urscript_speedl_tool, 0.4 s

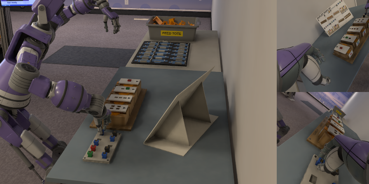R -166 807 1464, 2 99 10, 18 -10 98, 15, tips 15 30 125, 24 61 125, 6 61 125, -10 40 66. L -164 526 2180, 0 100 0, -81 0 59, 48, tips 15 -15 125, 24 -78 125, 6 -79 125, -10 -40 67. Base. Camera 843, 0 39 92, 100 0 0

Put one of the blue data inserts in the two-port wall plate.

speedl(in_tool([0.001, 0.007, -0.072, 0.00, 0.00, 0.00]), a=5) # right
rq_move(254) # right
set_thumb([0.002, 0.027, -0.007]) # right
set_index([0.000, -0.009, -0.005]) # right
set_middle([-0.001, -0.011, -0.003]) # right
set_ring([0.000, 0.000, -0.008]) # right
speedl(in_tool([0.000, 0.000, 0.000, 0.00, 0.00, 0.00]), a=5) # left
rq_move(126) # left
set_thumb([0.000, 0.000, 0.000]) # left
set_index([0.000, 0.000, 0.000]) # left
set_middle([0.000, 0.000, 0.000]) # left
set_ring([0.000, 0.000, 0.000]) # left
set_base([0.000, 0.000, 0.000])
